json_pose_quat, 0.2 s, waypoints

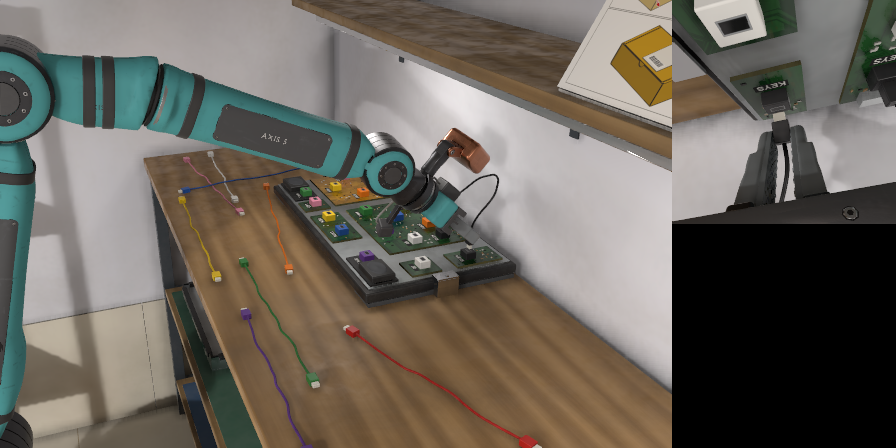R 814 -346 81, 68 -29 -67, 39 92 0, 13. Base. Camera -136 -1011 616, 63 66 -41, 72 -69 -1
{"arm": {"position": [0.814, -0.346, 0.081], "rotation": [0.398, 0.183, 0.896, -0.080], "gripper": 0.013}, "base": [0.000, 0.000, 0.000]}

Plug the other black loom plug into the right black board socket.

{"arm": {"position": [0.812, -0.345, 0.076], "gripper": 0.011}}
